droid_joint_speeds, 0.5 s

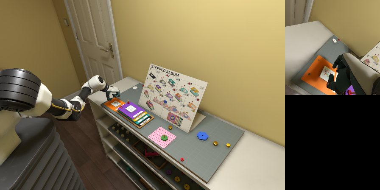R joints 36 -7 50 -34 -59 51, 626 -225 863, 0 0 -100, 79 -61 0, 11, tips 18 29 107, 18 65 108, 7 44 74, -10 40 66, -22 39 59. Torso joints 440. Base. Camera -353 -589 1558, 82 13 -56, 10 -99 -8

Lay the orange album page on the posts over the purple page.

[0.02, 0.01, -0.12, -0.02, 0.09, 0.06, 0.64, -0.005, -0.032, 0.008, -0.005, 0.032, 0.008, 0.000, 0.000, 0.000, 0.000, 0.000, 0.000, 0.000, 0.000, 0.000, 0.000, 0.000, 0.000, 0.000]
